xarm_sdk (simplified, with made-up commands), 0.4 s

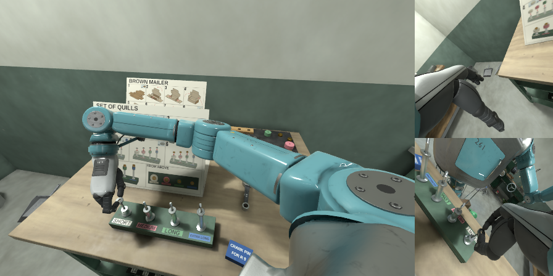R 499 -63 914, -2 2 -100, -75 66 3, 6, tips 18 32 107, 18 60 108, 7 45 63. L 516 235 1001, 0 0 -100, -100 0 0, 96, tips 15 12 123, 21 -106 124, 4 -106 125. Base. Head -46 36. Camera 157 -63 1308, 56 -58 -59, -72 -70 0
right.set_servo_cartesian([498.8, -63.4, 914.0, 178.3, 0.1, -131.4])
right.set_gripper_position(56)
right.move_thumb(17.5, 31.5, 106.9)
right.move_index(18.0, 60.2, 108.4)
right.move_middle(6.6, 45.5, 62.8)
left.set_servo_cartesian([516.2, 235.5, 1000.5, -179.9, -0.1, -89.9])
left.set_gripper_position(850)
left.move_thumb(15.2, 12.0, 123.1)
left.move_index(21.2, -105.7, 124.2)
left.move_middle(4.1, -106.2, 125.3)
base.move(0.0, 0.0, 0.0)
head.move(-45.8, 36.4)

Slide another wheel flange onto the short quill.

right.set_servo_cartesian([498.8, -63.5, 903.0, 178.3, 0.1, -131.4])
right.set_gripper_position(0)
right.move_thumb(17.6, 35.9, 103.9)
right.move_index(19.1, 54.1, 105.3)
right.move_middle(6.6, 45.1, 63.1)
left.set_servo_cartesian([516.2, 235.5, 1000.6, -179.9, -0.1, -89.9])
head.move(-45.6, 36.4)
